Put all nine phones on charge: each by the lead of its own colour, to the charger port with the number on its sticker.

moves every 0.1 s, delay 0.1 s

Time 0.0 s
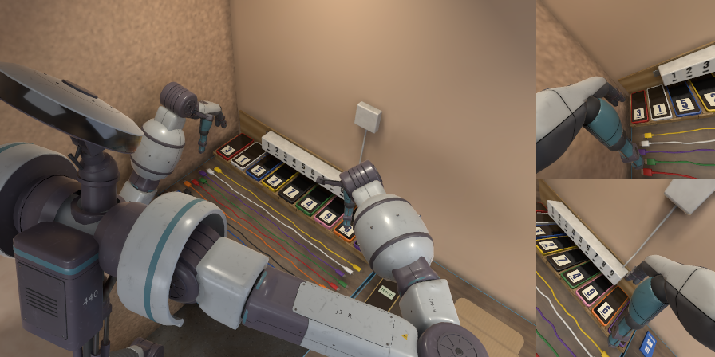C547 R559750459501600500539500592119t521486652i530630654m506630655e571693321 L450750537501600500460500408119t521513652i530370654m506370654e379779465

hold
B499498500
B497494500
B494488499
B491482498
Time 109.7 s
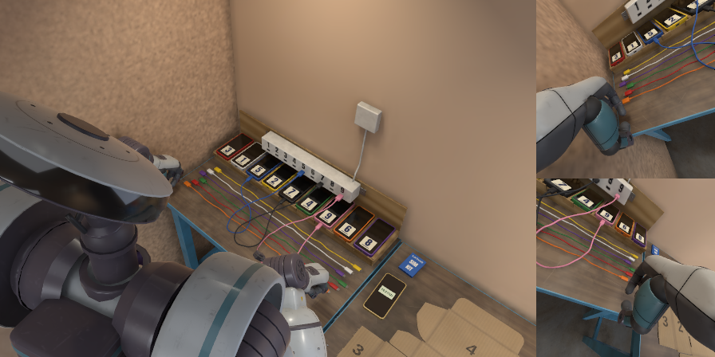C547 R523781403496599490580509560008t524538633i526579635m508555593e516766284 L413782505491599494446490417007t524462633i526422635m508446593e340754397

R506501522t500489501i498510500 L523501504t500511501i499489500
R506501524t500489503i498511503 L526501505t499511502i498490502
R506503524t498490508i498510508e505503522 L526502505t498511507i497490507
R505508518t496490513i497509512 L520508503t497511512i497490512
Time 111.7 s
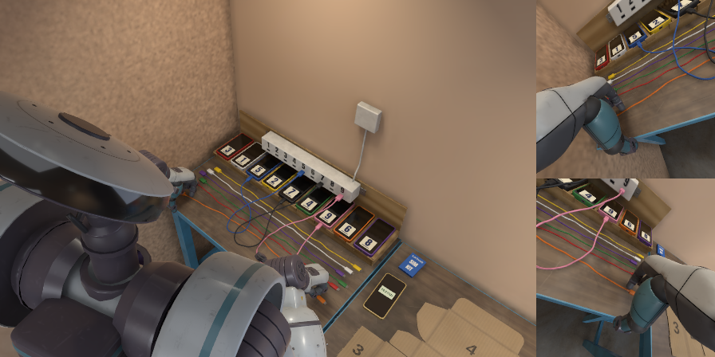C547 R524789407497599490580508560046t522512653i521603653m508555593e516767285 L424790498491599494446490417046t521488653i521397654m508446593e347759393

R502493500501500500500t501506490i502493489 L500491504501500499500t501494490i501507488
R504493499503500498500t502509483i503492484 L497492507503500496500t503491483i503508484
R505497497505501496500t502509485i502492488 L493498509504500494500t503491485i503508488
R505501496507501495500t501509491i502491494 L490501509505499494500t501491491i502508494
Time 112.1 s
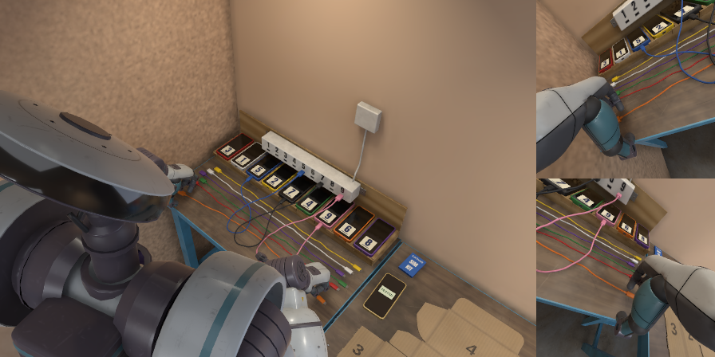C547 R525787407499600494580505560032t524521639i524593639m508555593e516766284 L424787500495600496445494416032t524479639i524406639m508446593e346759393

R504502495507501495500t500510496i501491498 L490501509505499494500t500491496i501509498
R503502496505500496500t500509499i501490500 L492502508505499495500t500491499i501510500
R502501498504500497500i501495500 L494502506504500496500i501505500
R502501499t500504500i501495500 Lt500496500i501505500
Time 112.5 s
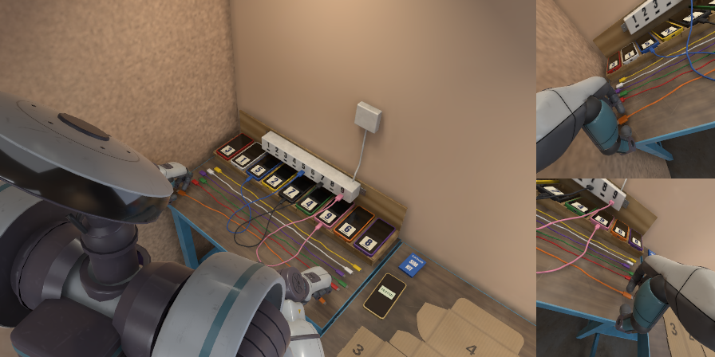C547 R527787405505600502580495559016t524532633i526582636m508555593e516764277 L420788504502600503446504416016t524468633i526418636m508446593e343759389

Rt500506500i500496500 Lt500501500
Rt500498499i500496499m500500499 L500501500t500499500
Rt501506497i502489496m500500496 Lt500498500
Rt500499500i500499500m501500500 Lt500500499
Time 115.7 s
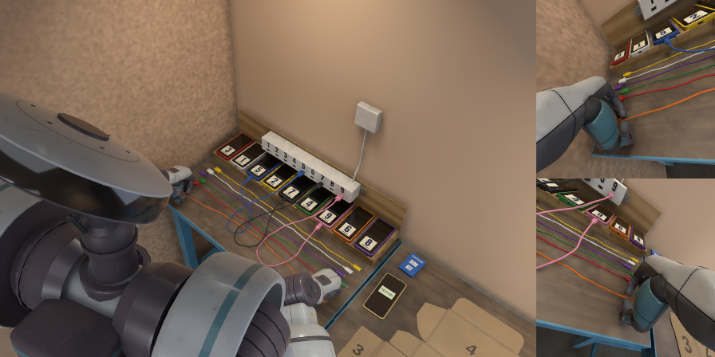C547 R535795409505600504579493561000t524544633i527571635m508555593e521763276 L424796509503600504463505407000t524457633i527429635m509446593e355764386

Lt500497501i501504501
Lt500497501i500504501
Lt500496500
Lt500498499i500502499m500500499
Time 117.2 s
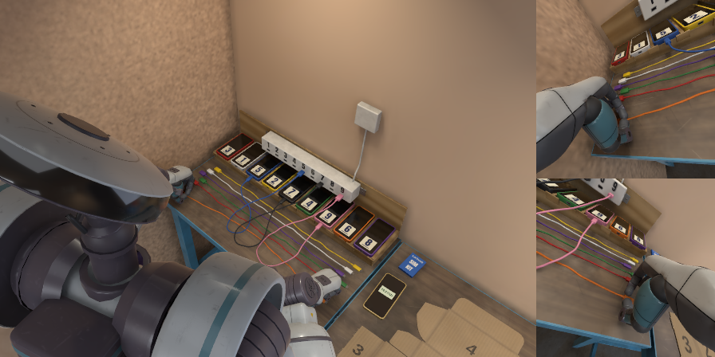C547 R535795409506600504579493561000t524544633i527571635m509555590e521763275 L424796509503600504463505407000t524454633i528434635m509446589e355764386

R490488492501501499500i501496498m500500499 L494487491502502499500
R481484483503502497500t501504499m500500498 L486483482504504498500
R471482473505504495500e478495472 L478482472505507496500e467494469
R467481469506505494500t501505498i501495498e473493468 L474480467506508494500
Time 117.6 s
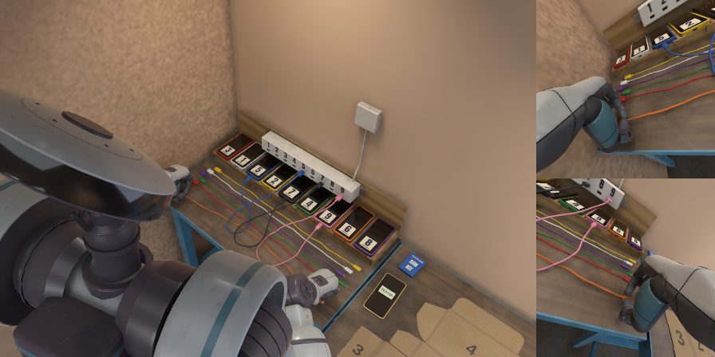C547 R531790406507600506579491560000t524544633i527571635m509555589e518762272 L422791505505600507461508408000t524453634i528434636m509446589e350764383

R471485473505504495500e474493471 L477484470505507495500
R478490480503503496500t501506497i501493497m500500499e480494478 L483489478504505497500
R489495490 L492495490502503498500
R497499497500501500500t501508496i501492496m500500499 L498499498
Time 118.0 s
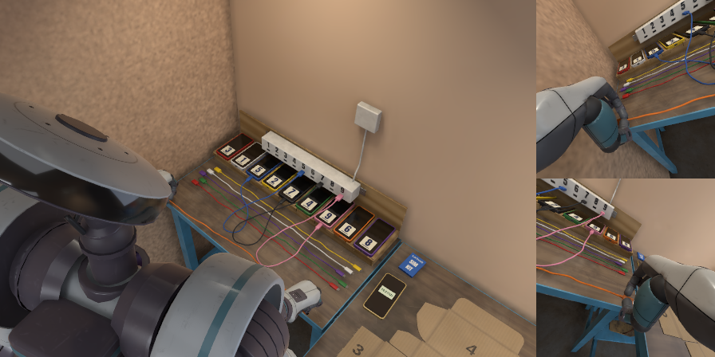C547 R519783395515598513582480554000t524545633i527570635m509555588e508759260 L412784493512598515453519414000t524453634i528434636m509446589e336760369

hold
L500501500
Rt501509496i502491495m500500499
hold
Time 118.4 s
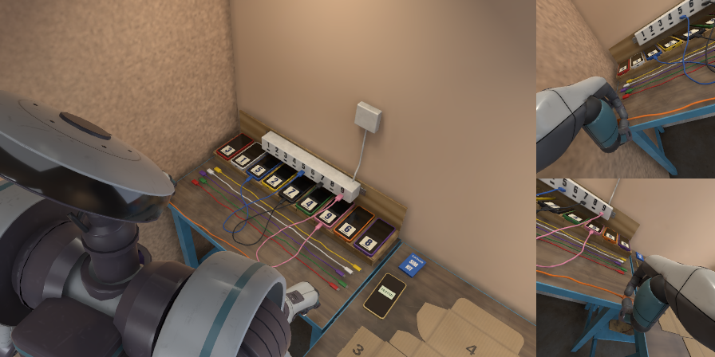C547 R519783394515598513582480554000t524545633i527570636m509555587e507759259 L412784493513598515452519414000t524453634i528434636m509446589e334759368

Rt501510495i502490494m500500498
hold
Rt501511495i502489494
Rt501512494i502488493m500500499
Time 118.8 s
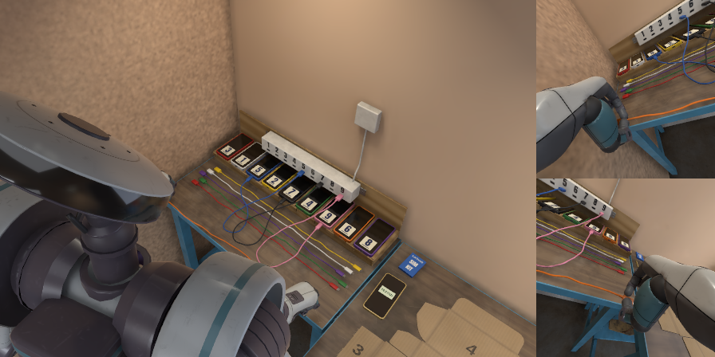C547 R518783394515598513582480554000t524545633i527570635m509555585e507759259 L412784493513598515453519414000t524453634i528434636m509446589e334759368

R501498504499497500500 L507498499500502501500
R503494512497493500500 L521492499501505504500
R505489520494489500500t502514493i503487492m500500499 L536485499502508506500
R507486526492486500500 L547481498503511508500
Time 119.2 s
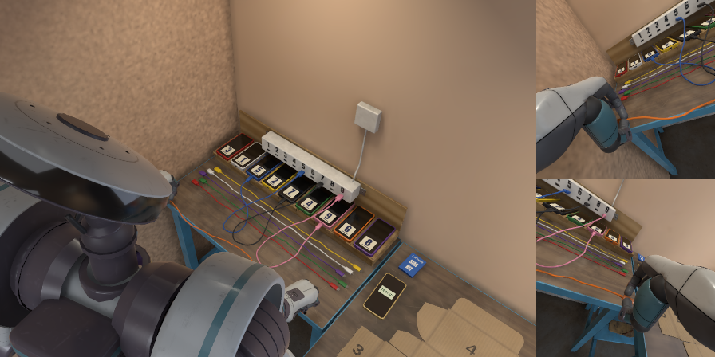C547 R519782396514598512579481558000t524545633i527570636m509555584e509760262 L416782492511598515449519416000t524453634i528434636m509446589e335759370

R508484529491484500500i503486492m500500499 L552480497503513508500
R508484529491483500500t501515492i502485491e539503542 L553480497503514508500
R508484528492482500500e539499539 L552481497503515507500
R508485526493482500500e536497535 L550483498502517506500
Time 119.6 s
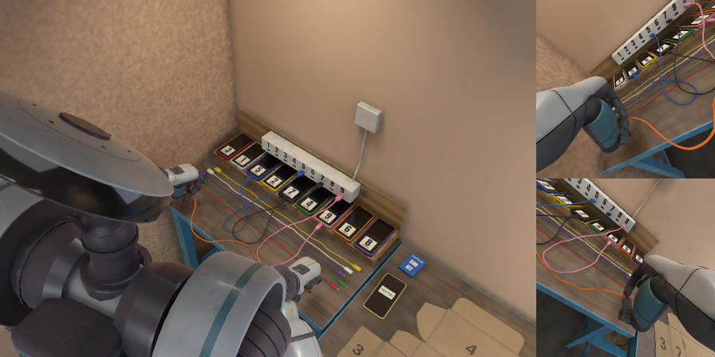C547 R522776407514599503564489576000t525545633i529570636m509555583e523763279 L437774492502598519433515427000t524453634i528434636m509446589e342760386

R508488524494482501500t501516491i502484490m500500499e534495530 L547488498501519505500
R508490522496482502500e533491523 L542490499500519503500
R508492520497481502500t502517490i502483489m500500498 L538493499499519502500
R508493518498481502500 L536495499499520501500
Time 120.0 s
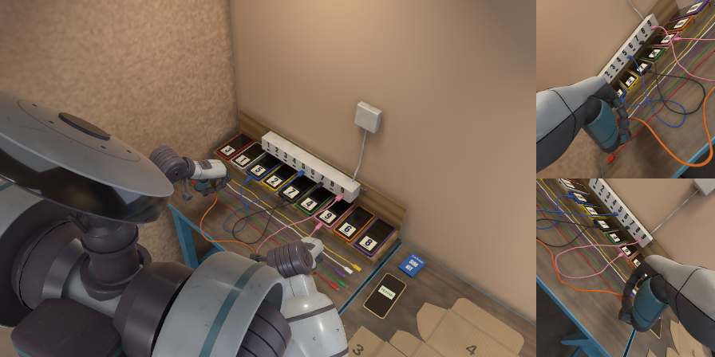C547 R525770417515599497542497591000t525545633i530570636m509555583e538760292 L457768491499598521415511448000t524453634i528434636m509446589e350757403

R509495516498481503500t502518490i501482489 L534497499498520500500e517492528
R509496516498481503500 L533497499498520500500
R509497515499481503500t503519489i503481488m500501499 L533497500498520500500
R509498514500481503500 L533496500498519500500
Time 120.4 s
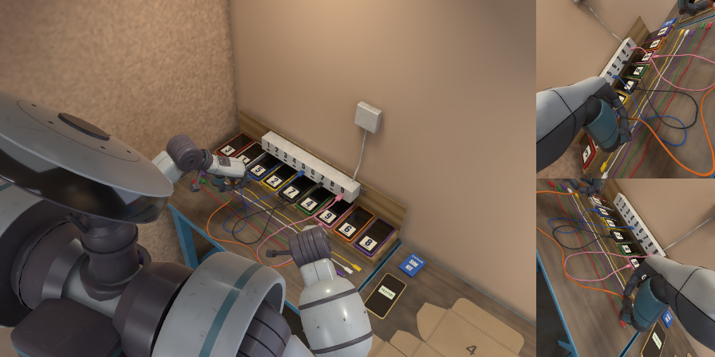C547 R529768424514599496515502599000t524545633i529570636m509555581e551754298 L472766490503598520404508474000t524453634i528434636m509446589e357753416

R509499513500482504500t503520488i503480486 L533497500498519501500
R508500512500482504500 L533497500499519501500
R509500512501481504500 L533497500499519500500
R509501511501481504500t504522487i505478485m500500499 L533497499498520500500
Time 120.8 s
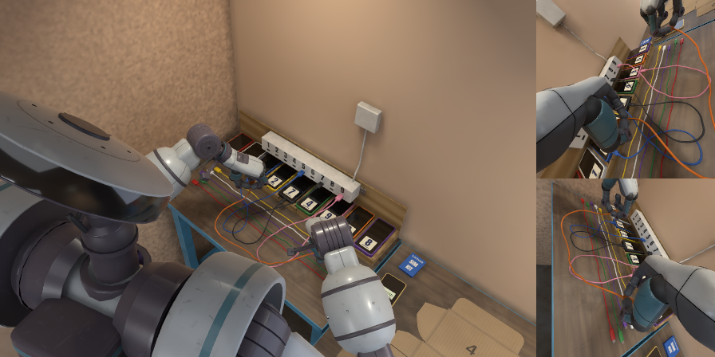C547 R533767430512599498488503599000t524545633i527570636m509556580e561747301 L486765490506598517400506502000t524453634i528434636m509446589e367748427

R509501511501481504500 L533497500498520501500
R509501511500481504500 L534496500498519501500
R509502512500481504500 L534497500499519501500
R509503512500482504500 L534497500499519501500
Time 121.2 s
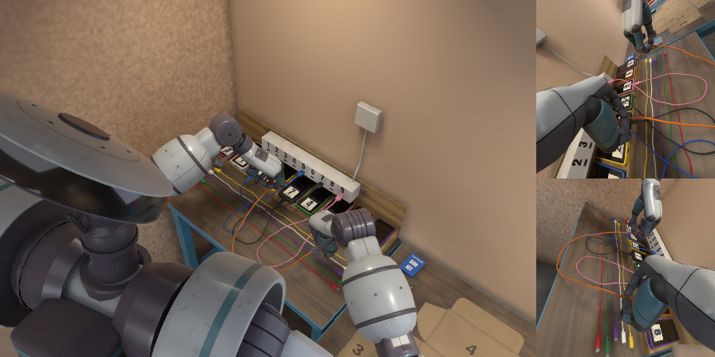C547 R536768435507600501461502592000t524545633i527570636m509556580e570740305 L500763490509599513405505531000t524453634i528434636m509446589e381743437

R510505512500482505500 L534498501498519502500
R511507513499482505500 L535501503497519503500
R513513515498483506500 L535508509495515504500
R514522517497485507500 L531517516492509507500
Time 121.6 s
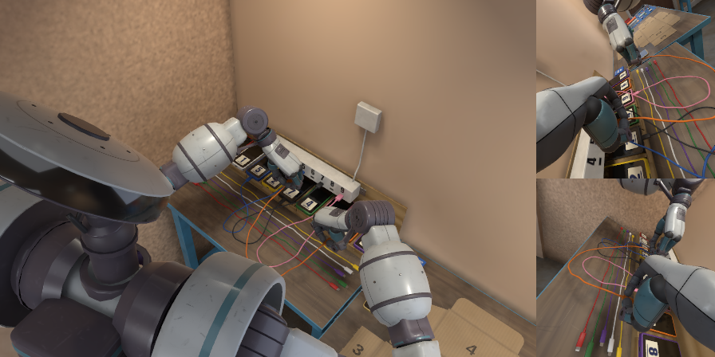C547 R540769440502600501437500578000t524545633i527570636m509556580e574736312 L515763490509599508418503557000t524453634i528434636m509446589e400734446

R514529517496489507500 L524520517492504507500
R514533516495495506500 L516513514496501504500
R511529513495499505500 L508507509499500502500
R509518510
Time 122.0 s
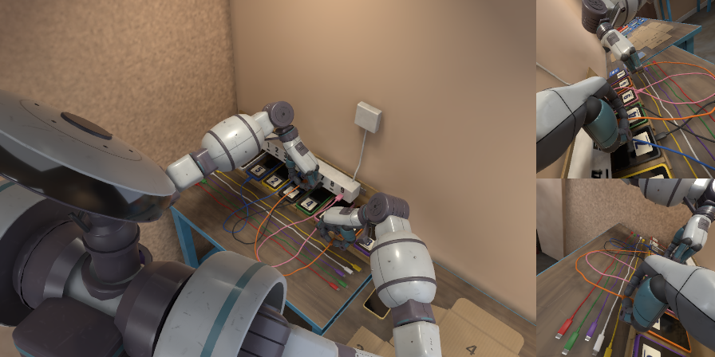C547 R546781447492600494426498567000t524545633i527570636m509556580e572737324 L526770495501600497423503564000t524453634i528434636m509446589e419724450

R506508507
R503503503
hold
hold
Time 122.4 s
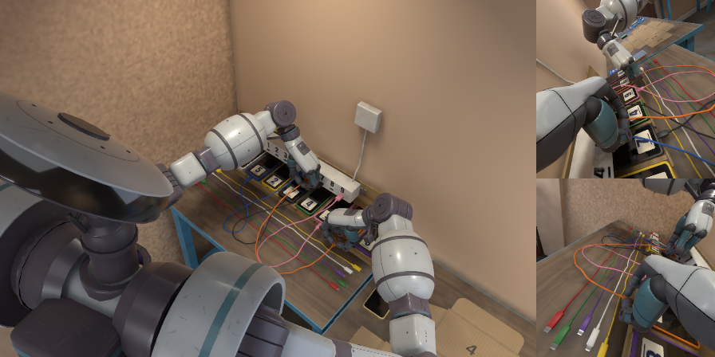C547 R549786450490599492426498567000t524545633i527570636m509556580e571738328 L526770496501600498423502564000t524453634i528434636m509446589e421723450

hold
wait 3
R501500502
R502499504 L500501500
R503499504 L501501501
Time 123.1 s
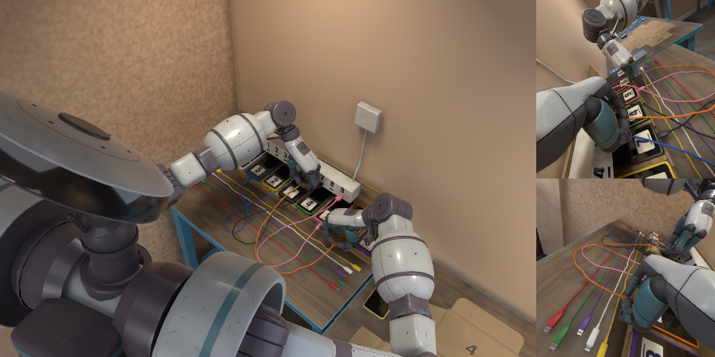C547 R549786450490599492426498567000t524545633i527570636m509556580e571738328 L526770496501600498423502564000t524453634i528434636m509446589e421723450

R502499502 L502502502
R502499501 L503501502
R502499501 L503501502
R501500501 L503501501
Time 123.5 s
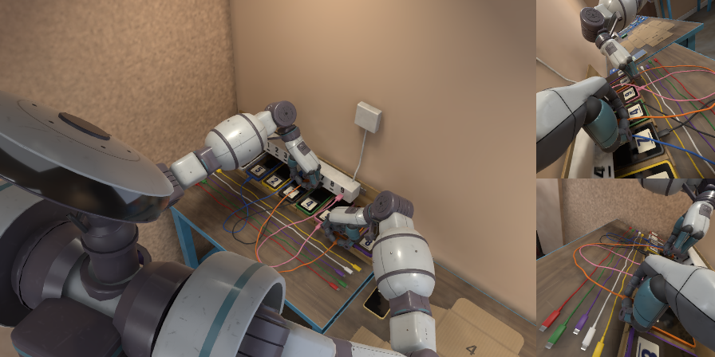C547 R550786451490599492426498567000t524545633i527570636m509556580e571738330 L527771497501600498423502564000t524453634i528434636m509446589e422723450

R500502501
R499502502 L501500501
R499502502 L500498502
R501500501 L500497502
